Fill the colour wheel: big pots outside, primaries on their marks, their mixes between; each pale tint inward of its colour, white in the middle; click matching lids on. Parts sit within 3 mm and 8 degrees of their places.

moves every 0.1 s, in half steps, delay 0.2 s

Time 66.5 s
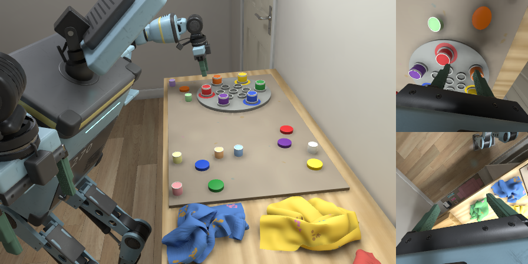C532 R437594339500600501531499595110e365562327 L497646601514599498511501599055e413602597

L440540440500486515500e466496493
L457536457501492509500
L474528474498496506500
L486518486
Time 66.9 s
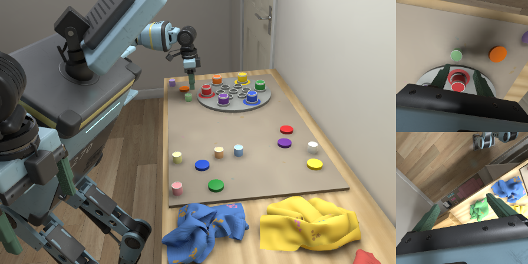C532 R437594339500600501531499595110e365562327 L481655585502600500499500600055e403600595

L496510494
L500504500500500500500
hold
L500500500
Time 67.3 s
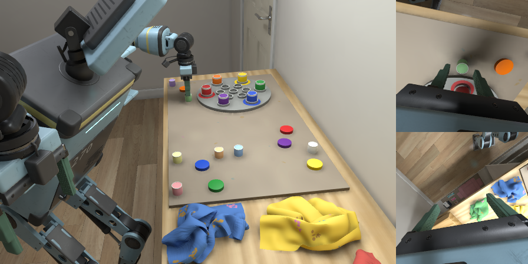C532 R437594339500600501531499595110e365562327 L479659583500600499498501600055e403600595

hold
L500502500
L500512500
L500522500502500501500
L498526499
L498524499
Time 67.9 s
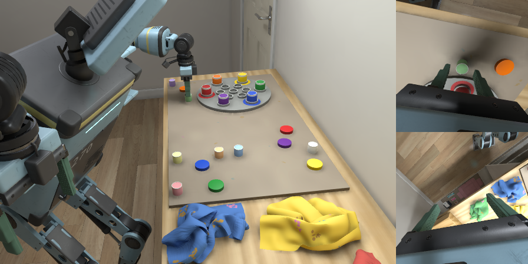C532 R437594339500600501531499595110e365562327 L479660583500600500498500600055e403600595

L499516502
L500508500
hold
L500500500
